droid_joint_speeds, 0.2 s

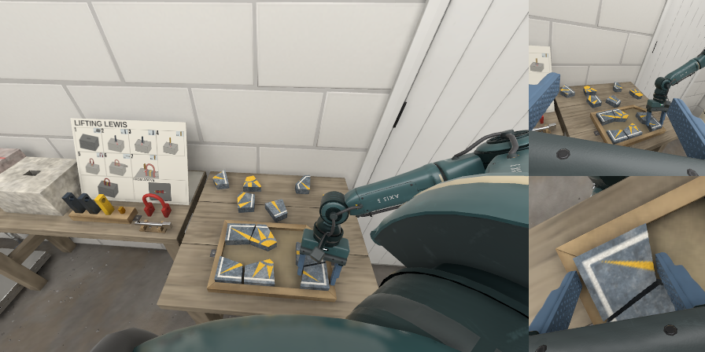R joints 54 79 -98 120 -98 56 -93, 234 -291 801, -22 26 -94, 75 66 0, 76. L joints 11 38 38 125 -60 87 -26, 344 265 1223, 36 -93 -9, -93 -37 3, 110. Torso joints 441. Base. Head -32 42. Camera 100 -44 1375, 63 -39 -67, -53 -85 0

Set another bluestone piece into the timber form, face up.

[0.04, 0.06, 0.04, 0.07, 0.04, 0.07, 0.01, 0.24, 0.00, 0.00, 0.01, 0.00, 0.00, 0.00, 0.00, 0.00, 0.000, 0.000, 0.000, 0.00, 0.00, 0.00]
